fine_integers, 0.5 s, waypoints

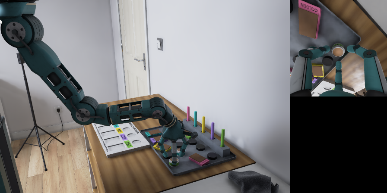R 559 -135 44, 0 -1 -100, -99 -11 0, 54, tips 0 -35 153, 30 17 153, -31 18 153. Base. Camera 170 -941 618, 31 89 -32, 94 -34 -6
55901,-13451,4420,23411,-20886,49,5376,0,-3526,15252,3024,1746,15279,-3063,1769,15280,0,0,0

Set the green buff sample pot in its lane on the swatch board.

55875,-13448,2543,23455,-20922,-56,5435,0,-3519,15295,3030,1807,15287,-3095,1787,15288,5,0,0
